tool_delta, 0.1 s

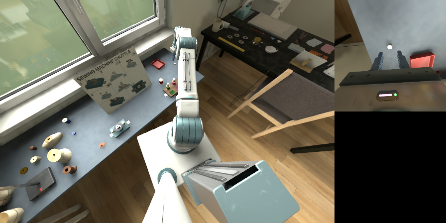R 70 695 850, -7 99 8, -74 0 -67, 38. Base. Camera 763, 0 91 43, 100 0 0

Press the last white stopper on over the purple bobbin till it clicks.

R502499511500500500500 B500500500
